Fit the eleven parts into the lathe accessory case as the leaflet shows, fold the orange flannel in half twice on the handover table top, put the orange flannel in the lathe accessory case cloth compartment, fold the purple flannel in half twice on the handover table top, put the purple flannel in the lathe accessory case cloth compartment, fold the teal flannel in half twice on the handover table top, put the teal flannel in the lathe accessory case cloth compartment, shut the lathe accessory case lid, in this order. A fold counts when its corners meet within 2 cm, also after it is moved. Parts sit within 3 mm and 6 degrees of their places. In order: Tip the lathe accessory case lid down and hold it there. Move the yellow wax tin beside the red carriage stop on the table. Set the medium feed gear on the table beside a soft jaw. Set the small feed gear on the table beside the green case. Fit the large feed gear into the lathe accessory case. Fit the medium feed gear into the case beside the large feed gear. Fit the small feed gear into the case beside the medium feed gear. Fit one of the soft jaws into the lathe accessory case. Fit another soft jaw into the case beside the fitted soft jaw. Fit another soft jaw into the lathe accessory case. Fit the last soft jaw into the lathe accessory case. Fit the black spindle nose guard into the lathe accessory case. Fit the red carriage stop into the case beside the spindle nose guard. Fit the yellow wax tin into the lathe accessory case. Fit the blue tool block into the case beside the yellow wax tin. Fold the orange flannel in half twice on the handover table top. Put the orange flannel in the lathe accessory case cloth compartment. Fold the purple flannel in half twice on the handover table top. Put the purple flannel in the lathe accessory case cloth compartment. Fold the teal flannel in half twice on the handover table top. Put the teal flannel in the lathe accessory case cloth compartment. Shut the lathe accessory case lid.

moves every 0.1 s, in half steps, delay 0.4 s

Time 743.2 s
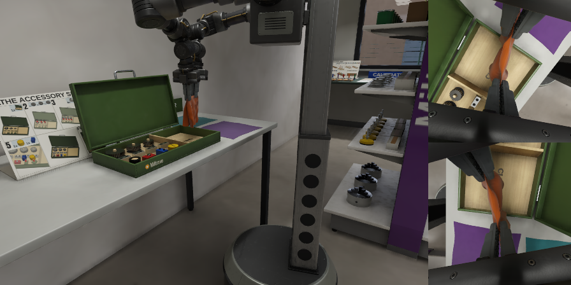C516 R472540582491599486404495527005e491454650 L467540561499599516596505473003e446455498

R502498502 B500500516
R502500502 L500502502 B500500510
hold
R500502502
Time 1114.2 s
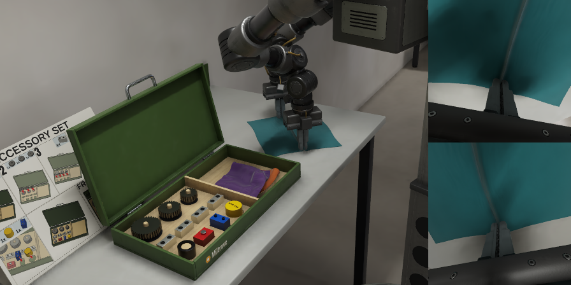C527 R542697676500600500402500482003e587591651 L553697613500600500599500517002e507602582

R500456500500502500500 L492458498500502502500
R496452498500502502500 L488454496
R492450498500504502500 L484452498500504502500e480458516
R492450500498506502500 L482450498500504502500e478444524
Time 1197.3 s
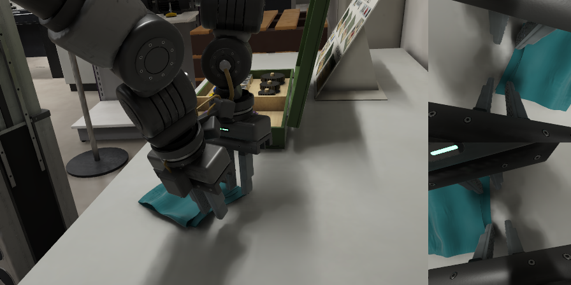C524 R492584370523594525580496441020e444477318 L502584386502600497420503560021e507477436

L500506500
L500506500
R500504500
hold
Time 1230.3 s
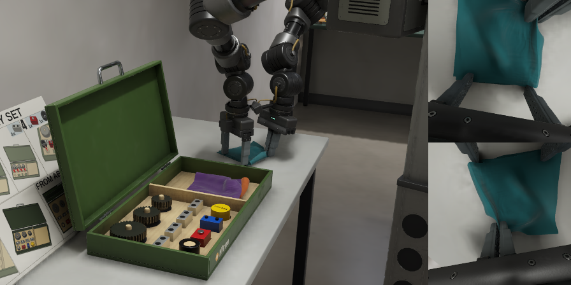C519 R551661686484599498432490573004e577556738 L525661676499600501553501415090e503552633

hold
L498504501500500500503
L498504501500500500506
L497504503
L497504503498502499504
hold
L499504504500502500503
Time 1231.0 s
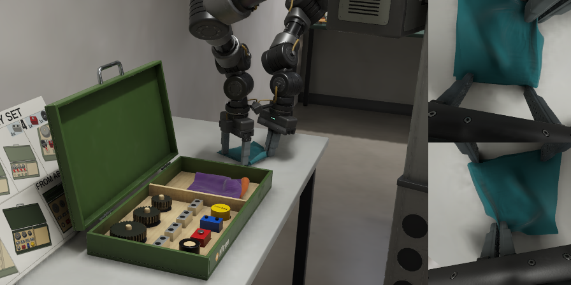C519 R551661686483599498432490573004e577556738 L525661676499600502553502415091e503552633

L497504503
L497504503
L497504503
hold
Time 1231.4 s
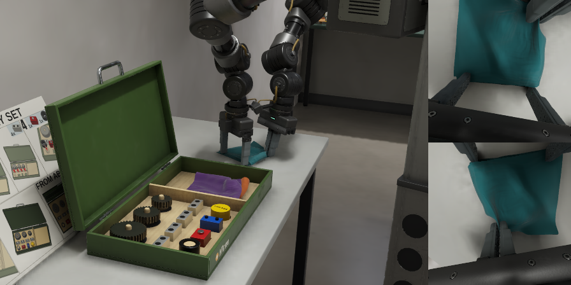C519 R551661686483599498432490573004e577556738 L524661676500600501552502415100e503552634

L497504503
hold
hold
hold
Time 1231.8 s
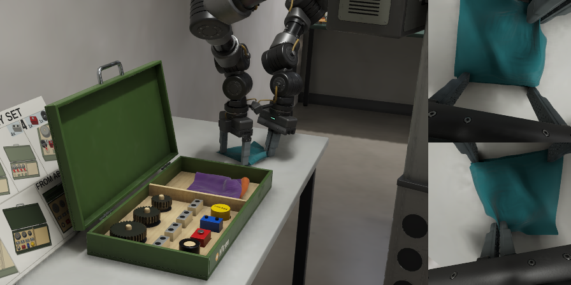C519 R551661686483599498432490573004e577556738 L524661677500600502552502414102e503552634

L498500499
L498494499
L498488501e496486505
L499484502499500502494
L502480501500500500496
L505476497501498498494
L505476497501496498500
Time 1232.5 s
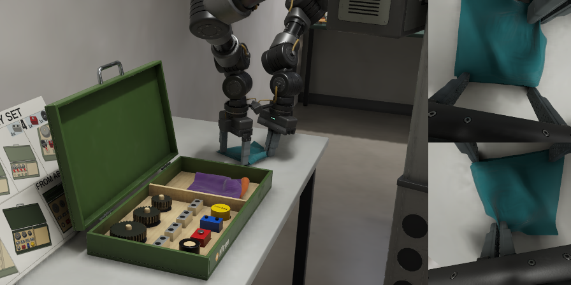C519 R551661686483599498432490573004e577556738 L524661677500600502552502414103e503552634

L507478498501496498485
L514486494501494496500
L519492491503490497488
L522498488503488497500
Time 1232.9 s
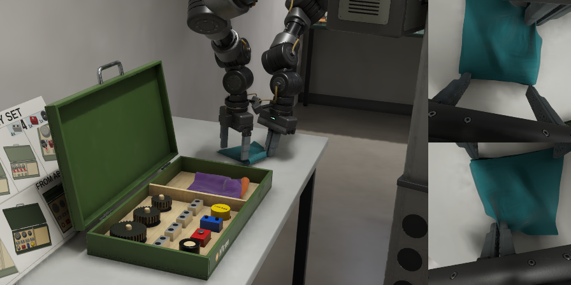C519 R551661686483599498432490573004e577556738 L524657677500600502552502415095e501549634

L523498486503486497488
L523498486504486495500
L522500488505486497488
L522500488505488497500
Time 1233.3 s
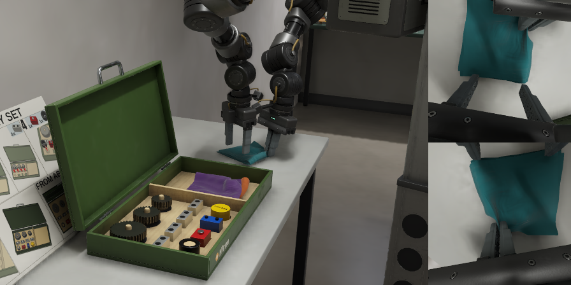C519 R551661686484599498432490573004e577556738 L527653676501600503556502417068e499548632

L525500486503490497500
L515500492502492499500
L505500497
hold
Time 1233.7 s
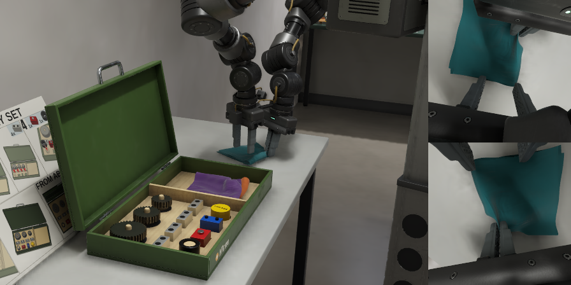C519 R551661686484599498432490573004e577556738 L531653673503600506564503423044e498550628

hold
hold
hold
L499502502
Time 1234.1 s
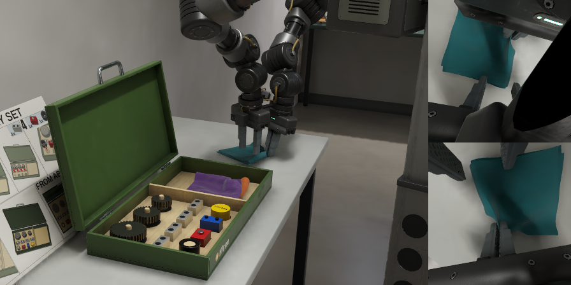C519 R551661686484599498432490573004e577556738 L535653671503600509568504427044e497551626

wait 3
L502508499501502498503
L506516500501504496505
L507522498501506496500
L508522500501506496500
L504522499e506508502
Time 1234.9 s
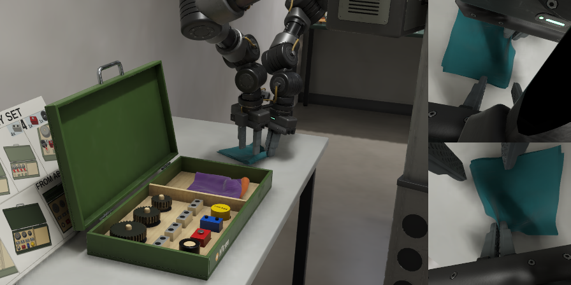C519 R551661686484599498432490573004e577556738 L535653671503600509568504427044e497552626

L502522501
L499520502
L499516502
L500512500
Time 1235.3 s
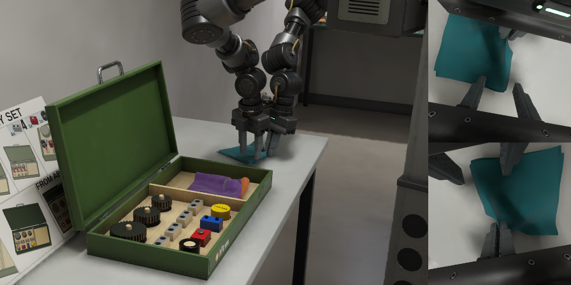C519 R551661686484599498432490573004e577556738 L536657671506599509566503425049e498554625

L498508499
L500506500
L500506500500500500495
L498506501
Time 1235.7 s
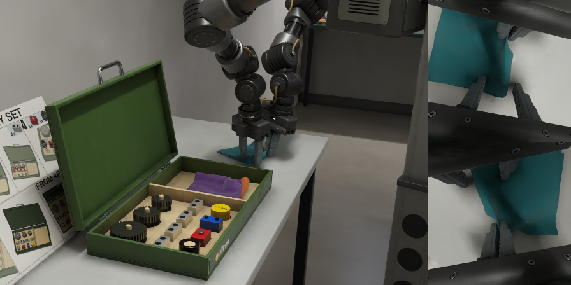C519 R551661686484599498432490573004e577556738 L536660671507599509565503424049e500556625

L497506503500500500490
L494506505
L497506503501500498493
L496506505
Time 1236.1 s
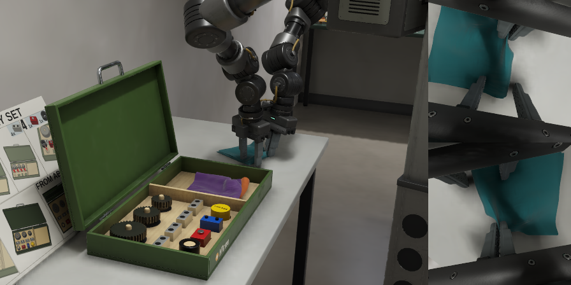C519 R551661686483599498432490573004e577556738 L536661671506599510565504424049e500556625

L497506503498500499497
L496506505
L497506503500500500495
L494506505
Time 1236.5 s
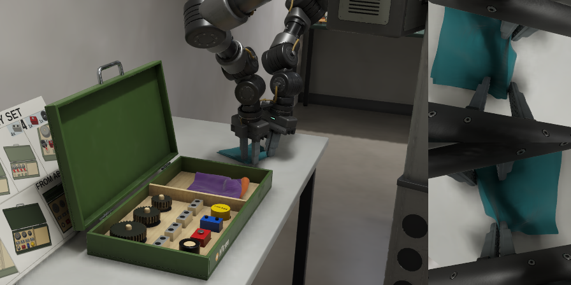C519 R551661686483599498432490573004e577556738 L536661672505599511565505424032e500556625

L497506503500500500496
L494506505500500500500
hold
hold
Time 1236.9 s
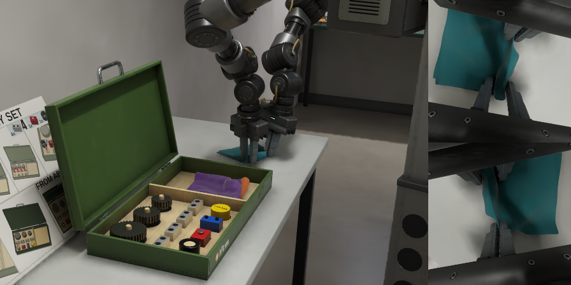C519 R551661686483599498432490573004e577556738 L535661673505599511565505424025e500556626

hold
L497504503504500501500
L497502503507500504505
L495500503510500509500
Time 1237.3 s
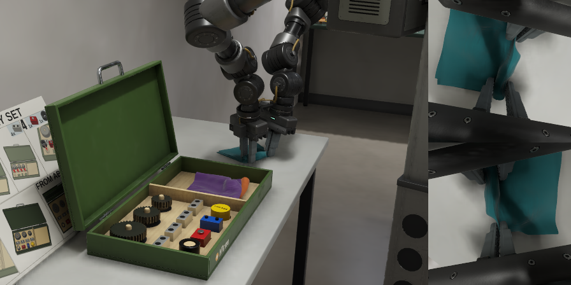C519 R551661686483599498432490573004e577556738 L534661673505599511565505424021e500556626

L495498503513500512500
L497496503517500513500
L500494500518500516500
L500494500520500518500e494506484
L500496500522500519500
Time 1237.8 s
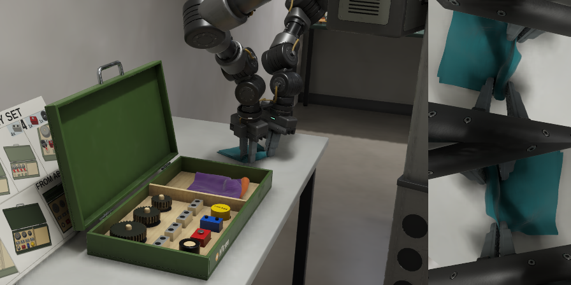C519 R551661686484599498432490573004e577556738 L534661674502599515565511425026e499556624

L502496501522500517500
L502496501520500516500e499520475
L500496500520500516500e501524469
L500496500520500516500e502522471
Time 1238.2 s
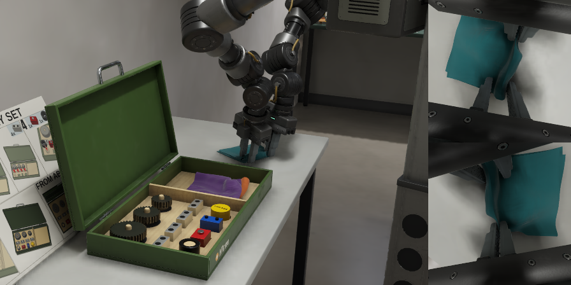C519 R551661686484599498432490573004e577556738 L534660674491596527563527427026e498558621

L502496499517500513500
L500496500513500512500e505508497
L499498502510500509500e505508497
L500500500
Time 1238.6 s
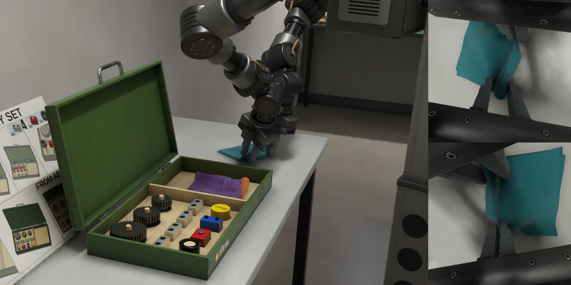C519 R551661686484599498432490573004e577556738 L534659674479589541558545432026e498561616

L498500499
L500500500502500501500
hold
hold
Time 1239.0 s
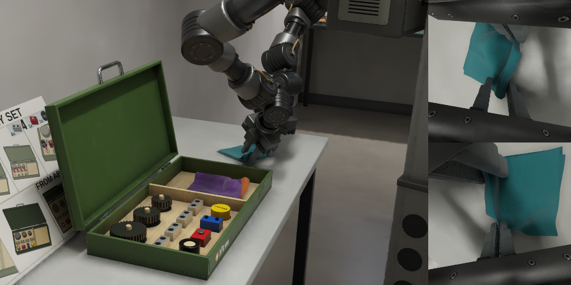C519 R551661686484599498432490573004e577556738 L534658674472582549554556437026e499564614

hold
L500502500500500500496e501508490
L502504499500500500491e503512484
L503504497e503514482
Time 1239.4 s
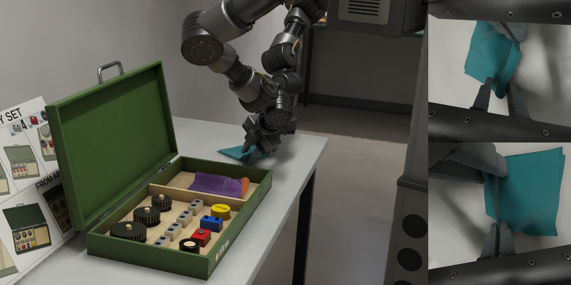C519 R551661686484599498432490573004e577556738 L534658674471581550554557438026e499564614

L503502497500500500490e502510486
L503504497e502510486
L503504497500500500497e504510487
L502504499e504510487
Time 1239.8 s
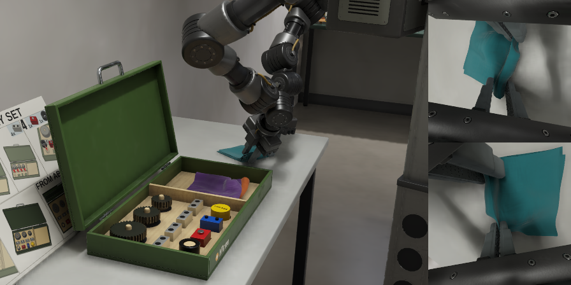C519 R551661686484599498432490573004e577556738 L534658673471581550554557438017e499565613

L501502498500500500495e501510488
L501504496500500500495e502510486
Le504510487
L502504499
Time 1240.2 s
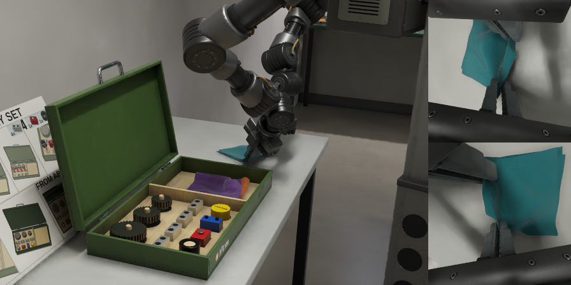C519 R551661686484599498432490573004e577556738 L535659673471581550554557438010e500567610

hold
L501504498498500499490
hold
hold
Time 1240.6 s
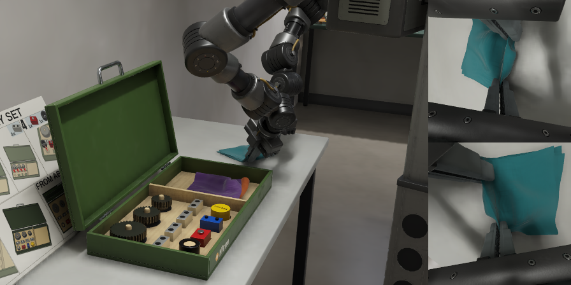C519 R551661686484599498432490573004e577556738 L535659672471581551553558438004e500569607

L501504498498500499514
hold
hold
L500504500
L502504501499500498505
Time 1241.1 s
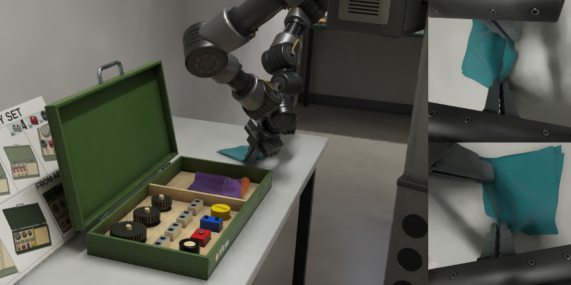C519 R551661686484599498432490573004e577556738 L535659672471581551553558438004e501569607

L499500504497500497500
L499500504493500494509
L501498502489500488500
L507502496484502485507
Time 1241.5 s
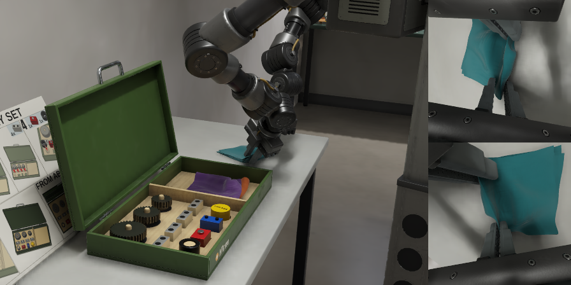C519 R551661686484599498432490573004e577556738 L535659672470581550554558438021e501569607

L509502492480500482500
L512504489477500479506
L510504488477500479500
L509504490478500481500
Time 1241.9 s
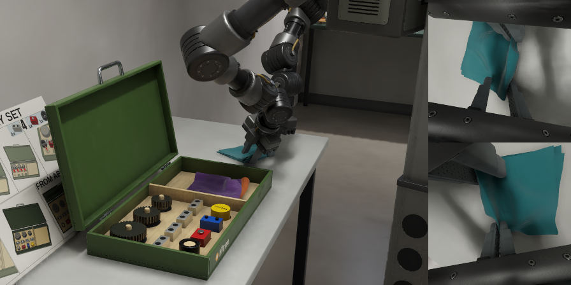C519 R551661686484599498432490573004e577556738 L535658673474584547556553436030e501571603

L504494495481500486500
L499484498483500489504
L494478498484500491500
L494478500484498491500
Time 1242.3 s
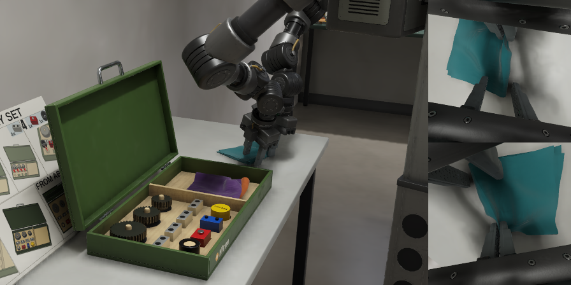C519 R551661686484599498432490573004e577556738 L537659671488594532562533429042e503575600

L493480502486500492500
L491484503486500492510
L483488508487504494500
L476494510487506496507
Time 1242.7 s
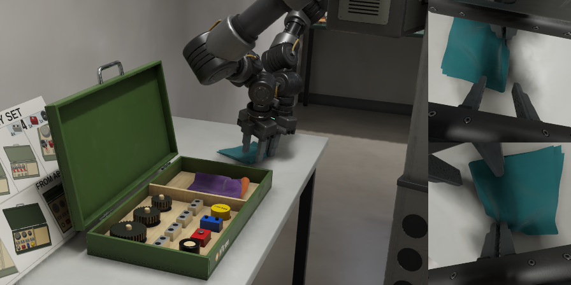C519 R551661686484599498432490573004e577556738 L537656670495598521564519426046e504574605

L471498514488506499500
L468502518488506499507
L466502517487508500500e497470545
L468502518487508500500e495462546
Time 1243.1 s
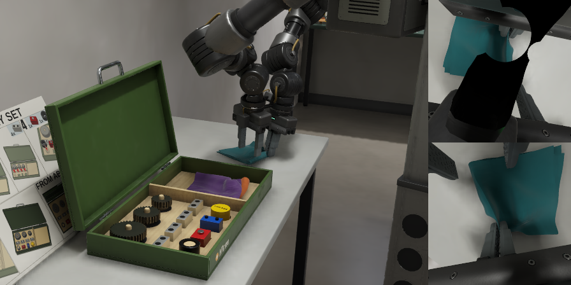C519 R551661686484599498432490573004e577556738 L534653671500599512564509424062e503570611

L478500512e495472532
L493500504498502499500
L500500500
hold
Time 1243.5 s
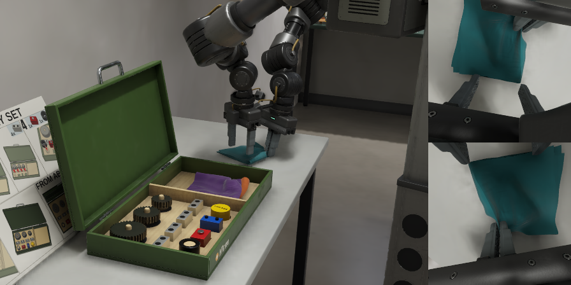C519 R551661686484599498432490573004e577556738 L528653674501600503560502420070e503566618

L500502500500500500505
L499506502499502502500
L497510503499506502511
L497512503499508502500
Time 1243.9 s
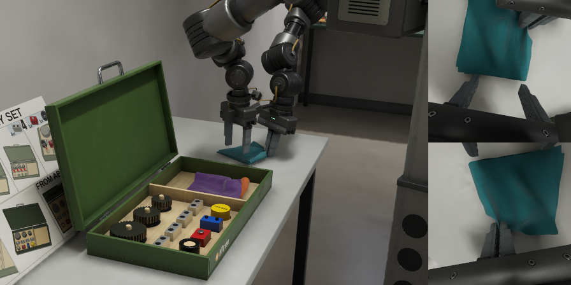C519 R551661686484599498432490573004e577556738 L526653675502600501559500419070e502562622

L496512501499508502505
L496512501499506502500
L497512503499506502500
L499518502501504502500
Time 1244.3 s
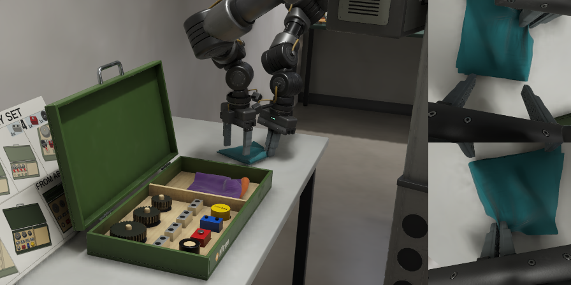C519 R551661686484599498432490573004e577556738 L526654675501600501557500418081e502562623

L500522500
L498522499502500501500
L499518502
L498514499
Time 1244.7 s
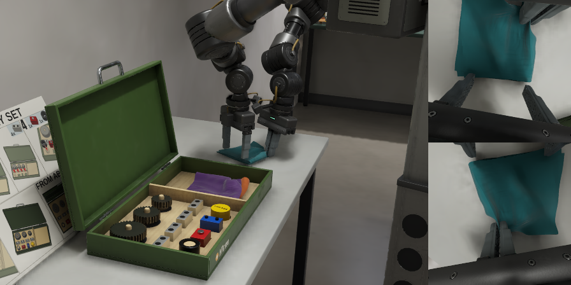C519 R551661686484599498432490573004e577556738 L525656675500600501553501415086e503563624

L500510500
L500506500
hold
hold
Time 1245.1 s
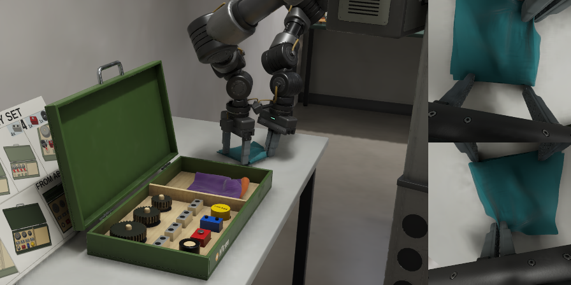C519 R551661686484599498432490573004e577556738 L525661675499600502552502415086e505565623

L499506502
L499506502500500500505
L497504503
L497506503500502500509
L497506503
L496504505498500499504
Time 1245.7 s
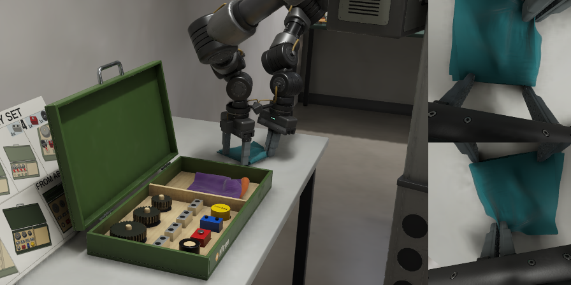C519 R551661686483599498432490573004e577556738 L525661675499600502552502415086e505565623

hold
L496504505500500500503
hold
L499504504
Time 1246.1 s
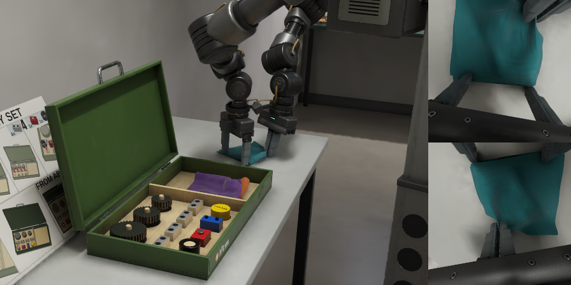C519 R551661686483599498432490573004e577556738 L525661676499600502552502414094e505565623

L499504504
hold
hold
hold
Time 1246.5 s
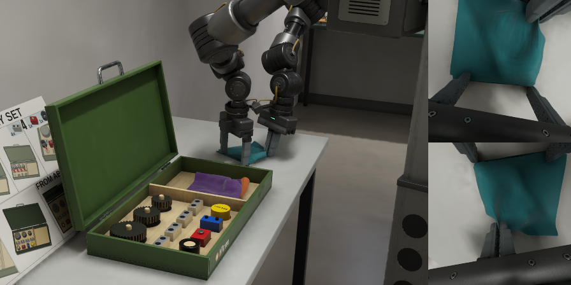C519 R551661686483599498432490573004e577556738 L524661677499600502552502414101e505565624

hold
L498500501
L498496501
L499490502
L499484502498500499493
L500480500
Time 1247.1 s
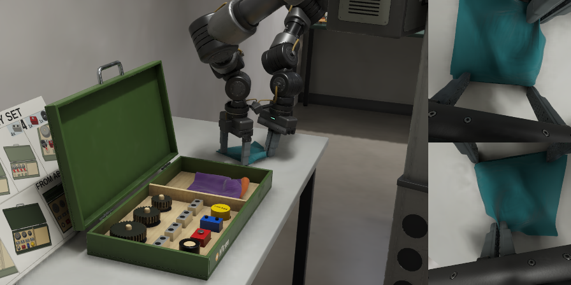C519 R551661686483599498432490573004e577556738 L524661677499600502552502414101e505565624

L502480499501498498490
L506482495
L506484493501496498490
L509488490502494499500
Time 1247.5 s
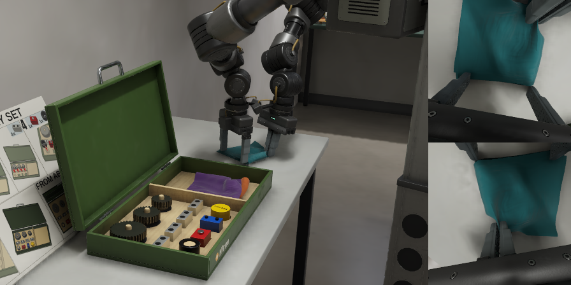C519 R551661686484599498432490573004e577556738 L524659677499600501552502414094e505564624

L512494487502492501490
L517500484500492500500
L520502483500490500490
L518502480500490500500
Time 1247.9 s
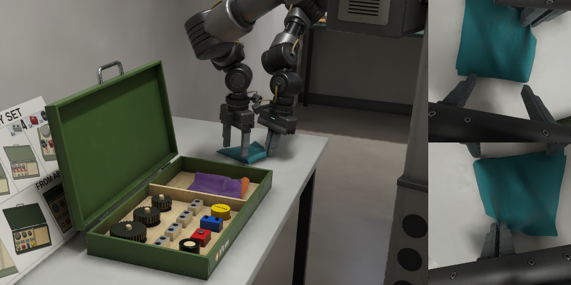C519 R551661686484599498432490573004e577556738 L525655676500600502554502416080e503563623

L518502480502490501490
L518502480502490501500
L518502482500492500500
L509502490
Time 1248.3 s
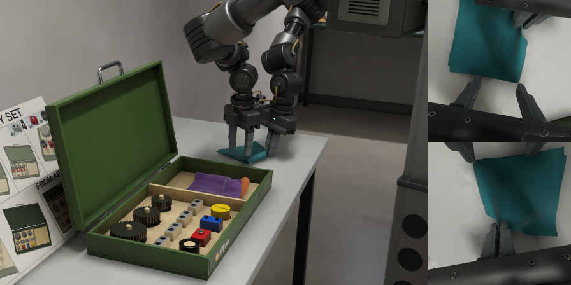C519 R551661686484599498432490573004e577556738 L529655673500600503559503419060e502564620

L503500497500498500500
hold
L500500500
hold
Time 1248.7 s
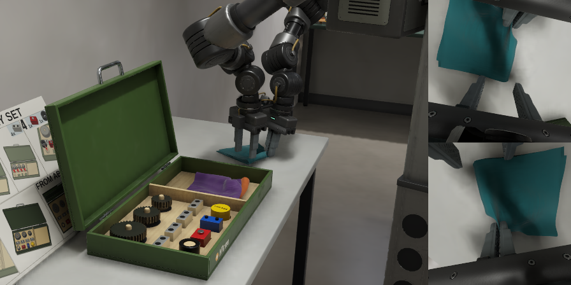C519 R551661686484599498432490573004e577556738 L532655669499600504564503423050e503567617

hold
hold
L502500501
hold
hold
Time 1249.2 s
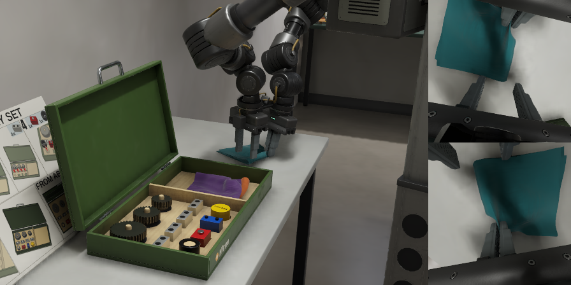C519 R551661686484599498432490573004e577556738 L532655668499600504564504423050e503567616

hold
L498508501500498500500
L493514502500496500500
L493518502498494499500
L493518502
L496518501500498500500
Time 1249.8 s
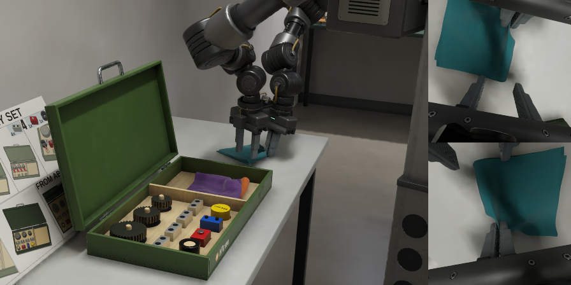C519 R551661686484599498432490573004e577556738 L533655668499600504564504423050e503567616

L498516499
L498514499
L500512500
L499510502
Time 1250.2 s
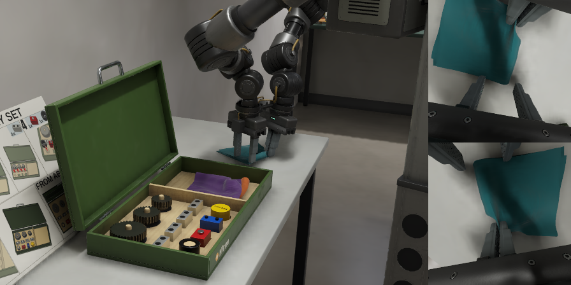C519 R551661686484599498432490573004e577556738 L531658669499600503566503425050e504568616

L499506502500500500495
L499506502
L497506503500500500490
L496504505
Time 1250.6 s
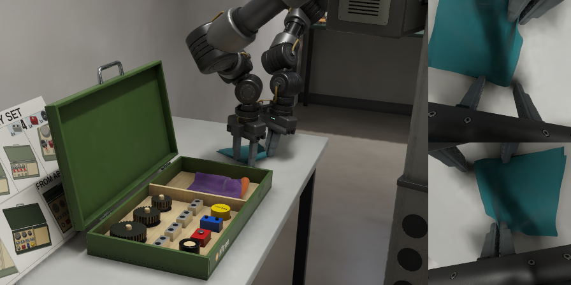C519 R551661686484599498432490573004e577556738 L531661669499600504567503425050e505570616

L495504503500500500493
L494506505
L494506505500500500495
L494504505
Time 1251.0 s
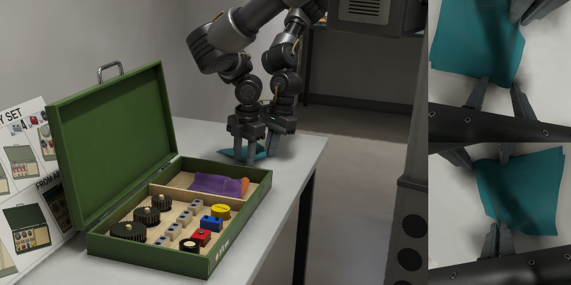C519 R551661686483599498432490573004e577556738 L531661669499600504567504426040e505570616

L495506503499500502496
L494506505
L494506505499500502496
L494506505
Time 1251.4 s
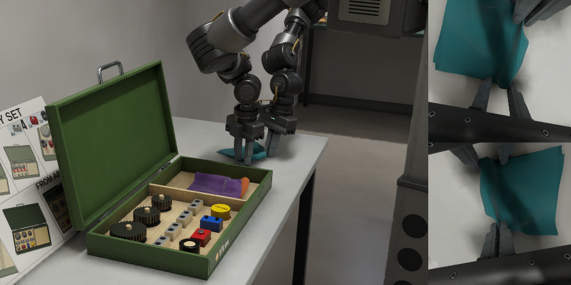C519 R551661686483599498432490573004e577556738 L530661670499600505567505426028e505569616

L495506503
hold
hold
hold
